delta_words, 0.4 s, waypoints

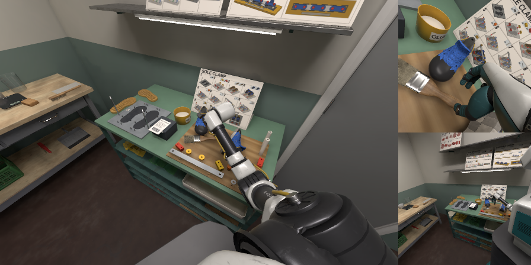R 83 571 595, -1 100 0, -8 0 100, 41, tips 15 19 124, 24 75 126, 6 75 125, -10 40 66, -21 39 59. Base. Head -30 45. Camera 670, 0 71 70, 100 0 0

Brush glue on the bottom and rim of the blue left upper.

R left 1 down 39 close 1t500500500i500500500m500500500r500500500l500500500 B499500500 E501500
